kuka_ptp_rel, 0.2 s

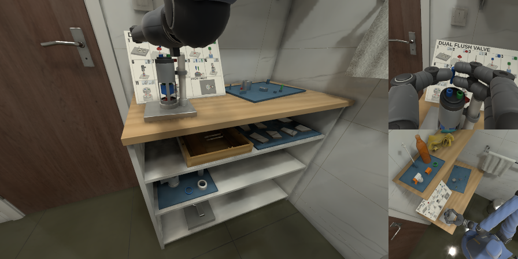R joints 150 17 -92 133 -57 -39 -92, 549 240 229, 78 63 -1, 63 -78 7, 1, tips 0 -13 159, 15 11 160, -15 10 160. Torso joints 150. Base. Head 16 31. Camera 140 22 190, 83 23 -51, 27 -96 0

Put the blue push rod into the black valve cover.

PTP_REL {A1 0.13, A2 -0.19, A3 -0.32, A4 0.35, A5 0.09, A6 -0.62, A7 0.49}
GRIP(0.0)
